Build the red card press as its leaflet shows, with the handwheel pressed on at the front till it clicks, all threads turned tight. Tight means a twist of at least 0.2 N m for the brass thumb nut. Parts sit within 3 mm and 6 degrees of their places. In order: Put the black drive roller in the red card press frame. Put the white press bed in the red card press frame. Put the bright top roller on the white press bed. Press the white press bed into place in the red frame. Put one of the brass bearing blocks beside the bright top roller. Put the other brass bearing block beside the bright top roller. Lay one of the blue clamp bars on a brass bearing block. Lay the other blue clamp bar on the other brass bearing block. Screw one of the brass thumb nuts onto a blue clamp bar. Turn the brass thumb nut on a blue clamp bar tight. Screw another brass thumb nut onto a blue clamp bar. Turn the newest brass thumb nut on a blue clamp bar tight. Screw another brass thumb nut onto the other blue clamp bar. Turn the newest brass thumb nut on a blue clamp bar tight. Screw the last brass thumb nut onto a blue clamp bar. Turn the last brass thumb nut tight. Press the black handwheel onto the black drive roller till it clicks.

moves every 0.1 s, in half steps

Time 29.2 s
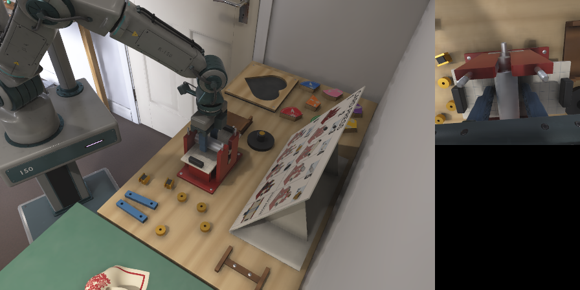C546 R502662412500600500552500585044e428559403

R510450512
R527442533
R544448555501500501486
R556466569
R553486566
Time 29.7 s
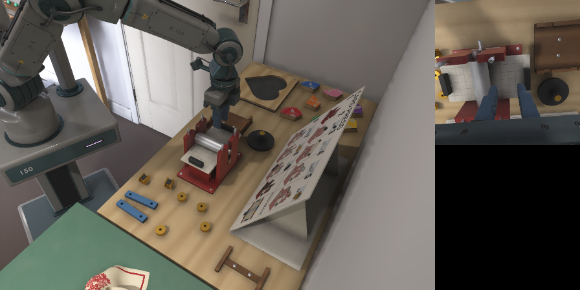C546 R512650424500600500552500585030e430559409

R540506551
R522512532
hold
hold
R499500499
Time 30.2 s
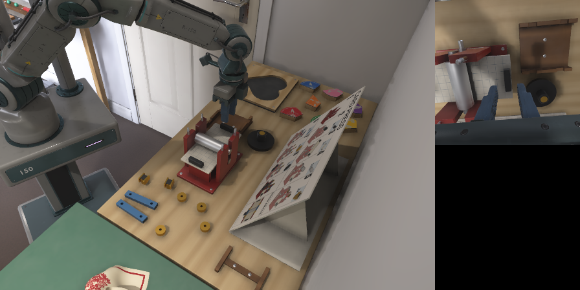C546 R516652430500600500552500585030e436563412

R500500500
R500512500
R500532500
R500550500
R500552500
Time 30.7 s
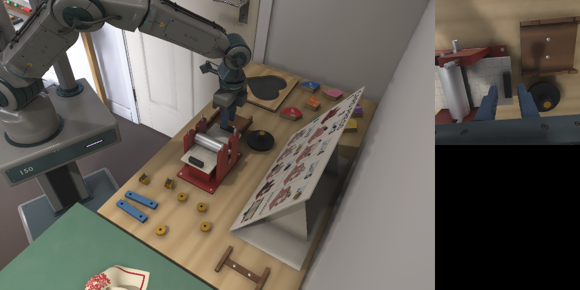C546 R516659430500600500552500585030e437565412

R500542500
R500528500
R500514500
hold
R499502499500500500470
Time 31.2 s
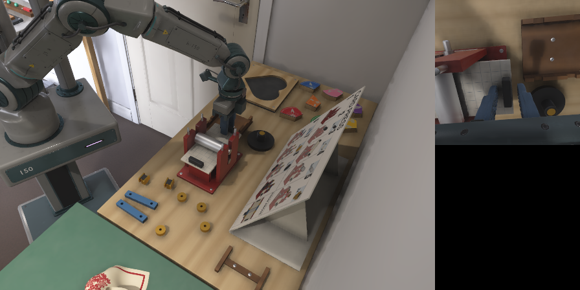C546 R516664430500600500552500585027e439567412

hold
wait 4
R497502497
R496502496
R494502492
R493502490
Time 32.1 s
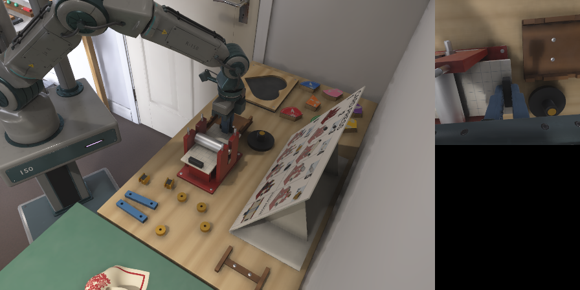C546 R516664429500600501552499585011e439567411

hold
hold
hold
R497502494
R496502493
hold
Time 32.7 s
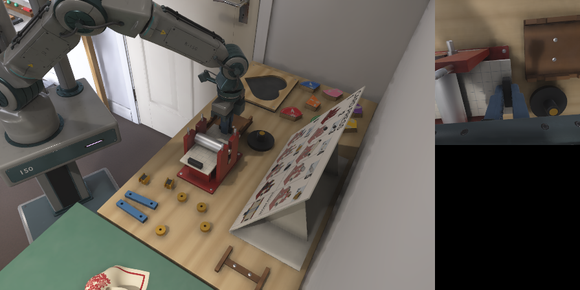C546 R515664429500600501552499585011e439566411

R496502493
hold
hold
R498502496499500501525
hold
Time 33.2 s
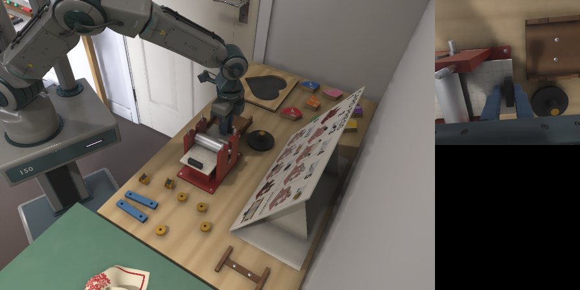C546 R515664428500600500552500585034e438566411

hold
hold
R500494500
R500480500
R500462500
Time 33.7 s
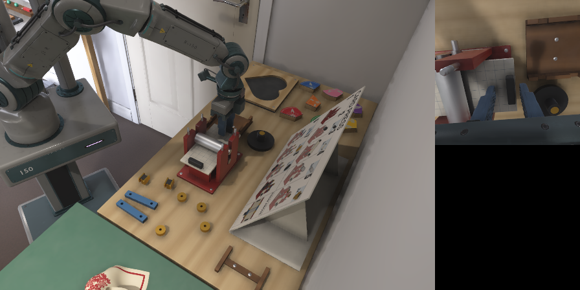C546 R515662428500600500552500585036e438566411

R499448499
R499454499
R500474500
hold
hold
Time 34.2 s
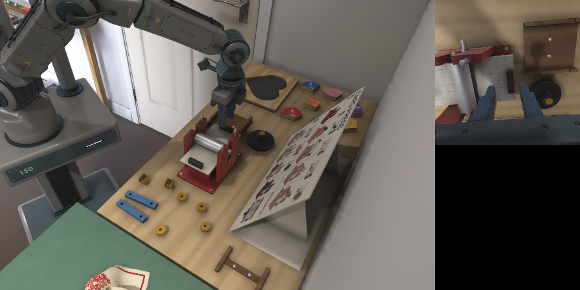C546 R515655428500600500552500585036e435563412

hold
R502518504
R506536508
R504544507
R503538503
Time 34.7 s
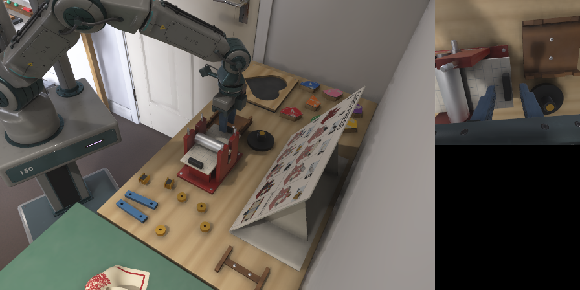C546 R516661429499600500552500585036e438565412

R500528500
R500518500
hold
hold
R500502500501500499464
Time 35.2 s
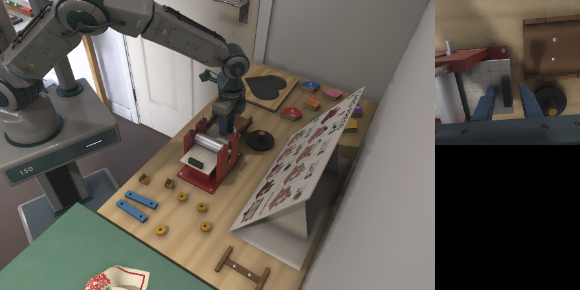C546 R516664429500600500552500585036e439567412

hold
R500502500500500500500
hold
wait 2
R497502497
R496502493
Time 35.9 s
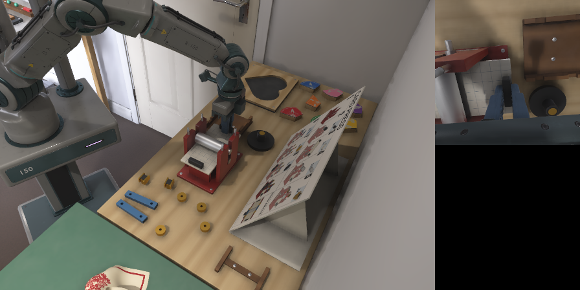C546 R516664429500600500552499585011e439566412

R494502492
R493502490
hold
hold
hold
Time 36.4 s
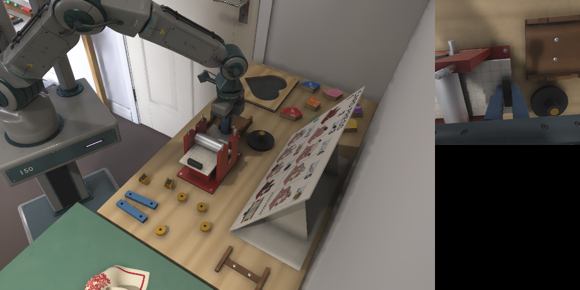C546 R515664428500600500552499585011e438566411

R498502496500502500523
Re501502493
hold
R499502499499500501500
hold
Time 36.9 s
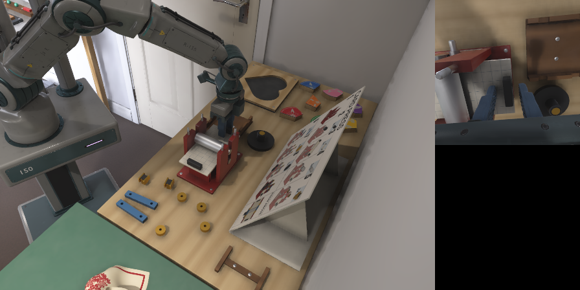C546 R515664428500600500553500585034e438566410

hold
hold
R504502507
R509502514
R510502518
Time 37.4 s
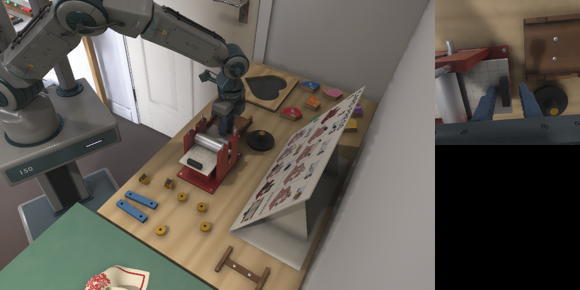C546 R516664429500600500553500585035e439567411

R507502512
R504502507
R503502506
hold
hold
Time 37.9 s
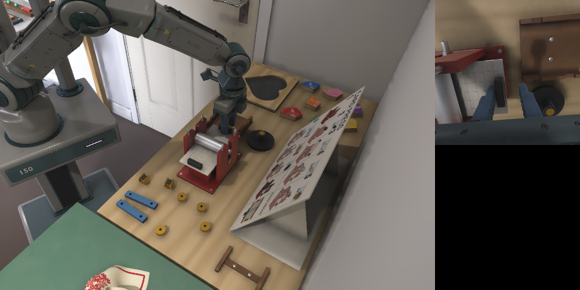C546 R517664431500600500553500585035e440567412

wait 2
R501502501
R503502503
hold
R501500501
R497500497
R494494492
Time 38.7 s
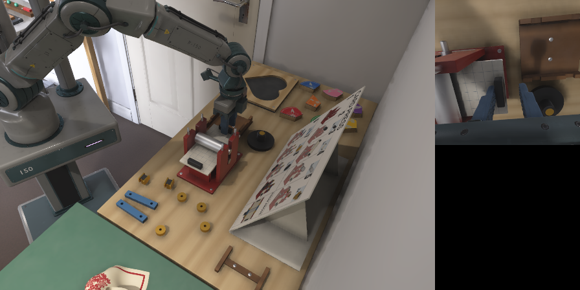C546 R517664431500600500553500585034e440567412

R493480490
R496464493
R499454499
R500454500
R501470499
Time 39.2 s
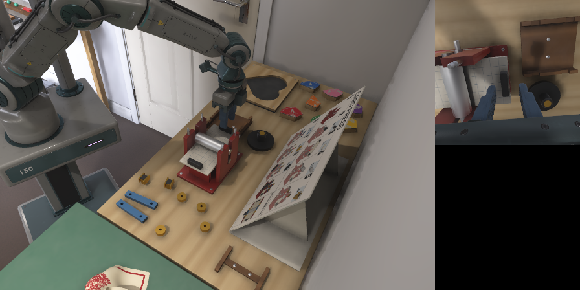C546 R516656430500600500553500585034e436564412

hold
hold
hold
R496474499500486500500
R493448496500474500500
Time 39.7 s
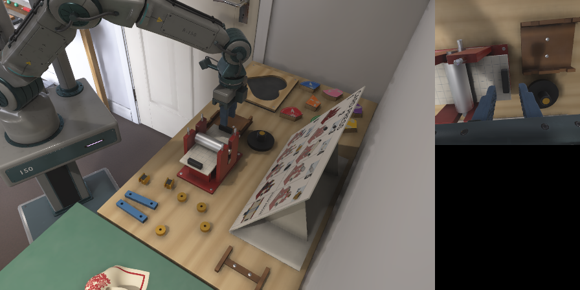C546 R516653429500600500550500587034e435563412

R483432489501466499500
R474434484500464500504
R460446476501462501500
R448460471501462501500
R439478462500462500500
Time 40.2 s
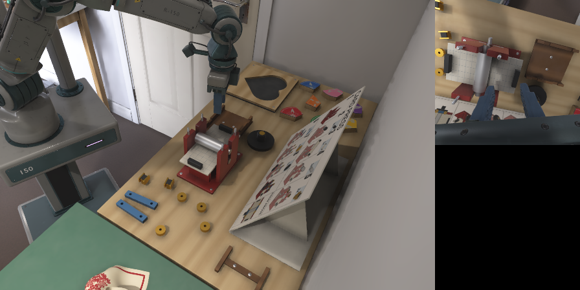C546 R507638424500600500520500598038e425555409

R436492460500462500500e443470476
R435506461501462501500e447476475
R436514460501462501500
R435520461500462500500
R438526464500462500500
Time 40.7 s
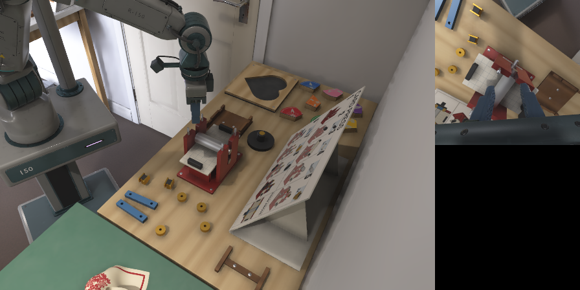C546 R491640414501600500485500599038e410548404

R439530462500464500500
R441534464501464501500
R442536465501462501500
R444538466500462500500
R445540465500462500500
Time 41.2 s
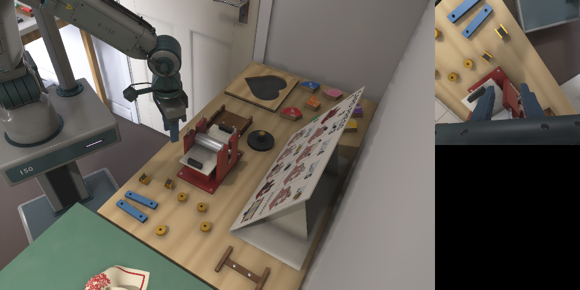C546 R476649404500600501453500588038e401545400

R445542468500462500500
R448546468500462500500
R449548469500462500500
R452552472500462500500
R455554475500464500500
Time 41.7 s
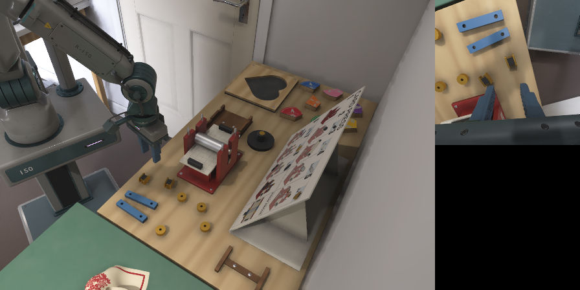C546 R463661396500600500426500567038e396545395

R464554480500466500500e500518462
R475548485500472500500
R488530492500482500500
R496512499
R499500501
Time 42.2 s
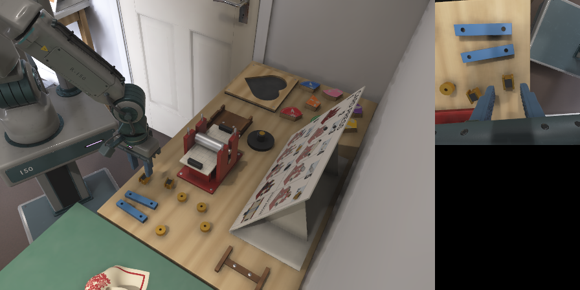C546 R458671393500600501414500550038e397549388

hold
R500502500
R500520503500498500500
R502540504499496501500
R502550504499496501500
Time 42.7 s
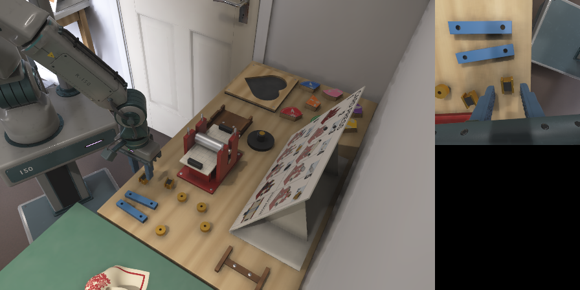C546 R458676393500600500413500549038e400550387

R503546503
R500532500
R500518500
R499508499
hold
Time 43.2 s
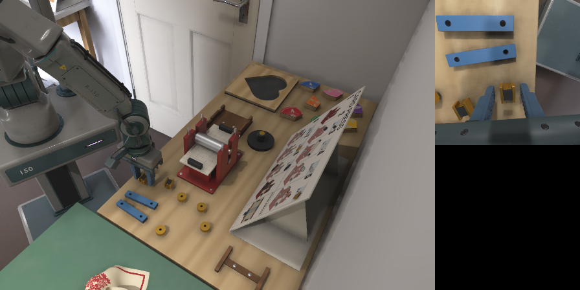C546 R458682393500600500413500549038e405554385

R500500500
R500500500500500500462
hold
R500500500
hold
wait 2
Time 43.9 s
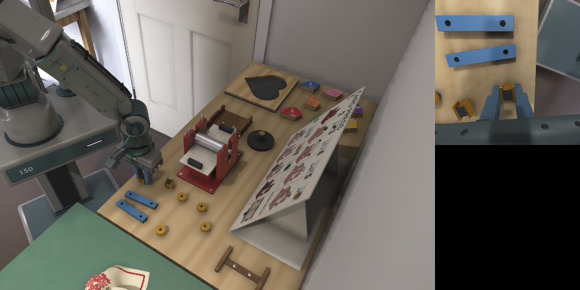C546 R458682394500600500413500549020e405554385

R503474506
R507448512
R518420522
R531408532501502499500
R542404540
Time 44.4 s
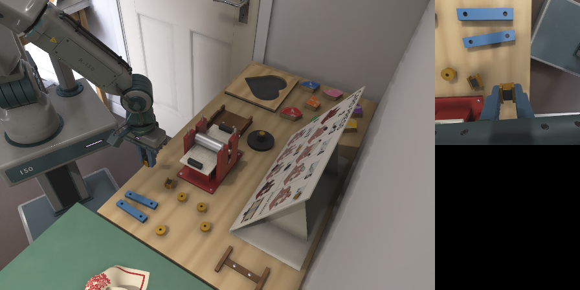C546 R462665399501600500413501549020e399548391

R550408544500502500500
R558414543
R565420545500504500500
R572426546
R578438548
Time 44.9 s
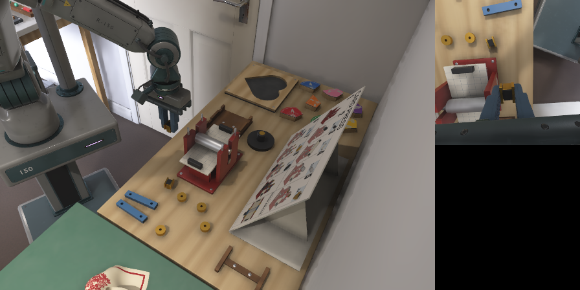C546 R478644411500600500414500551020e400545399

R585466547500502500500
R583496543500504500500
R560528526e565538484
R527544509
R506534500
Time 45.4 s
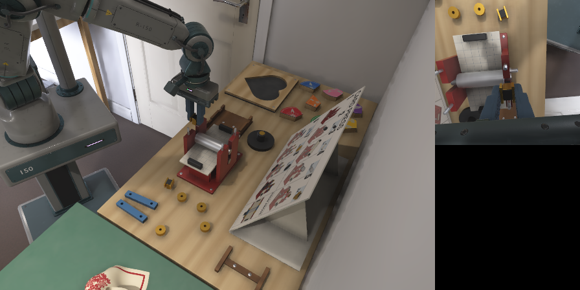C546 R493647418500600500415500553020e415553396

R500514500
R500502500
hold
hold
hold
R499504499
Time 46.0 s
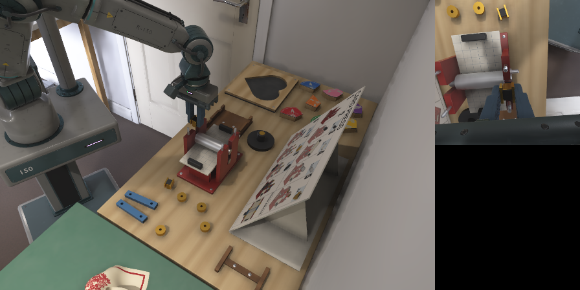C546 R493648418500600500415500553020e416553396

R497510497
R499514499
R499514499
R499514501
R499514501
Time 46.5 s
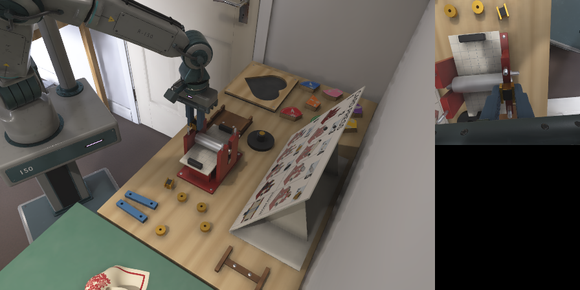C546 R493651418500600500415500553020e417554396

R499514499503500506500
R499512499506500508500
R499514499
R499514499
R499510499496500496500
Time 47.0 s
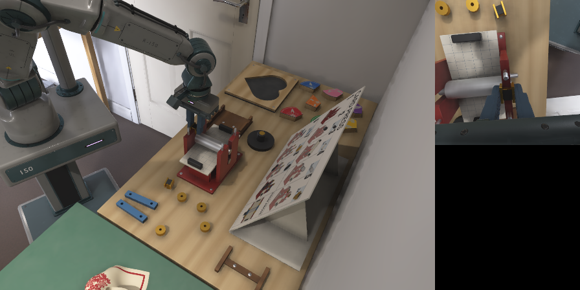C546 R493655418497600503415496553020e419557394

R499508499494500495500
R499504499497500494500
hold
hold
R499500499499500501511
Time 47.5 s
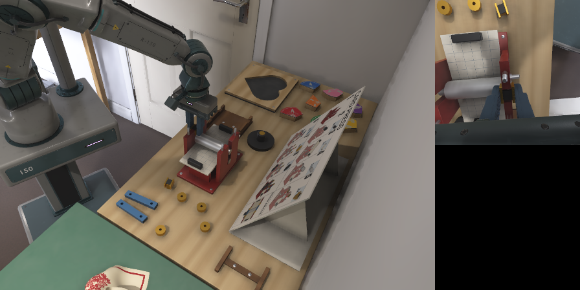C546 R493656418500600501415500552020e419556395

hold
hold
hold
R500496500
R500476500
R497454494
